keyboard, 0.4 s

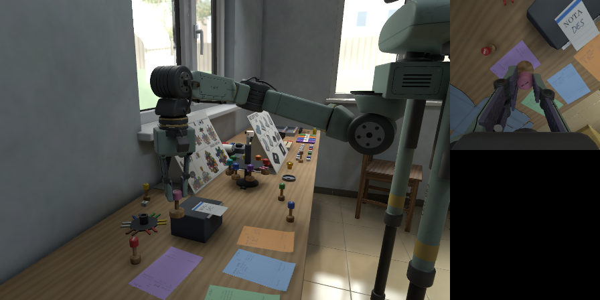R -113 255 603, 0 100 -1, 92 1 38, 23. Base. Camera 436, 0 25 97, 100 0 0

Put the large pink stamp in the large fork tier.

> d55 r2 w78 x23
